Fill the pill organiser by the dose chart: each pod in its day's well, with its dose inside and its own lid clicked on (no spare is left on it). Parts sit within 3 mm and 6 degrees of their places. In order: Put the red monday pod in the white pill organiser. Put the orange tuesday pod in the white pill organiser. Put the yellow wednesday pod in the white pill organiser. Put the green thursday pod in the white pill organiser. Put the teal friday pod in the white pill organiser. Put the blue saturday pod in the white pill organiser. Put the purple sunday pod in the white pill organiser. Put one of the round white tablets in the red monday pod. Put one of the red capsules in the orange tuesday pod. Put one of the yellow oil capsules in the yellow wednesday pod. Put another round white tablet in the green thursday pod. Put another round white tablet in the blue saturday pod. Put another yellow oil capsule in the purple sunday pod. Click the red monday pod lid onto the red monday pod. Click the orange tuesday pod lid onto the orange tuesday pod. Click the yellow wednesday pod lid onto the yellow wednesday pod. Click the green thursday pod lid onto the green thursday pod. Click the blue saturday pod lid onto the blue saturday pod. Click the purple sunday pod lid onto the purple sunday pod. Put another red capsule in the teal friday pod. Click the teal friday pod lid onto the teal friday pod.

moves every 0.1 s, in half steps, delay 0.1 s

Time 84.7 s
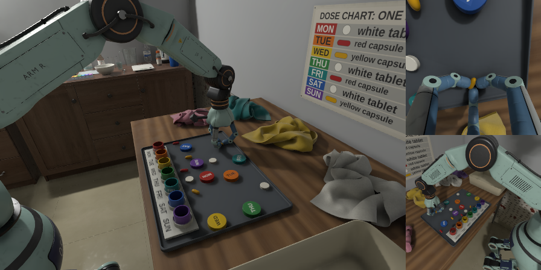C529 R509608426500600500543500590011t500486632i511507632m489507632e452499379

Rt500501499i500498499
Rm501498499
R500498500
R500488500t500502499
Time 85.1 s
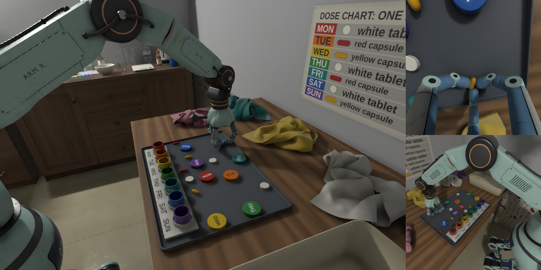C529 R509608426500600500543500590011t500485632i511507632m489507632e452499379

R496476498
R480466485
R460462469
R440466454
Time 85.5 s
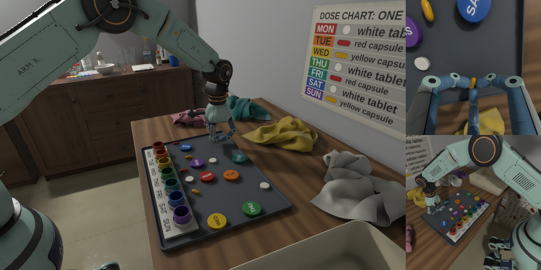C529 R506602423500600500543500590011t500485632i511507632m489507632e450494378

R429476444
R424482440
R422488442t500503499i499498499m501497499
R422492442i499497499m502497498
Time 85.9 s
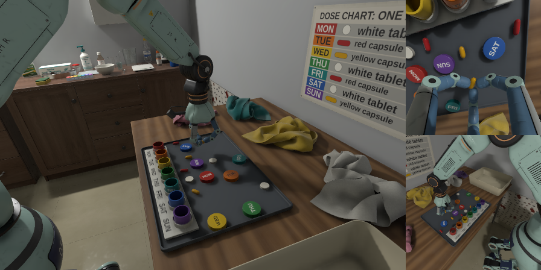C529 R489597410501600500543500590011t500485632i511507632m488507632e439475369

R421494440
R424496440
R425498442
R435500450
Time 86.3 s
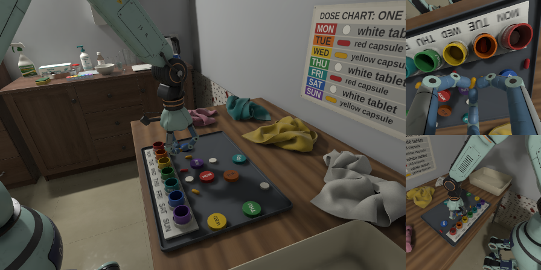C529 R473596399501600500543500590011t500486632i511507632m488506632e432467363

R450500461t500502499i500498499m501498499
R471508479
R491514494
R500510500t500503498
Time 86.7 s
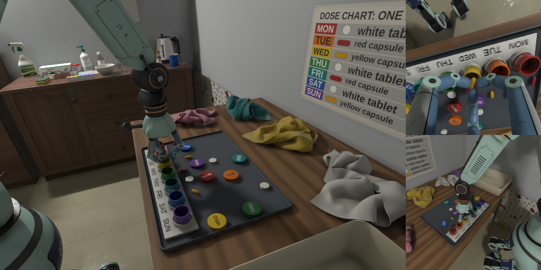C529 R464597392500600500543500590011t500486632i512507632m488506632e426462359

hold
hold
R500502500t500502499m501499499
Rt500501500i500499500
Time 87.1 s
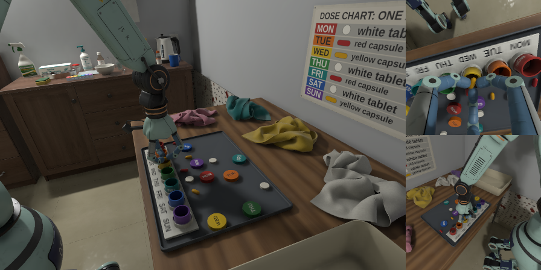C529 R464598392500600500543500590011t500486632i512507632m488506632e427463360

Rt500499500i501501500m499501500
R503498501t500496500i503502500m497502500
R512492504t500494500i505503500m495503500
R526486507t500490500i509505500m491505500
